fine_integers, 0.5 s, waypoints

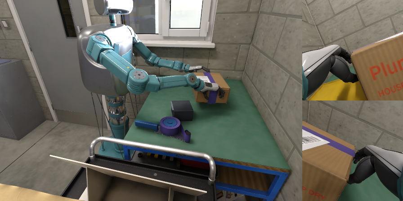R 697 -137 933, 31 36 -88, 94 2 34, 56, tips 15 11 124, 21 83 125, 4 82 125. L 668 146 935, 63 -32 -71, -77 -19 -61, 50, tips 10 -16 124, 18 -81 125, 4 -81 125. Base. Camera 516 -1061 1409, -18 85 -49, 98 20 -3
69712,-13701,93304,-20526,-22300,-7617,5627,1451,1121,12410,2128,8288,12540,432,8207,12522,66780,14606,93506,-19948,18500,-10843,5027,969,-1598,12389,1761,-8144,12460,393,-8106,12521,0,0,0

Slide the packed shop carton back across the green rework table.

71114,-18557,92523,-20457,-22111,-7907,4126,2945,1541,12349,2317,8191,12539,432,8226,12526,70008,7673,92493,-19692,18793,-11044,5271,1495,-1280,12457,2139,-8073,12485,399,-8033,12522,17,2,-4
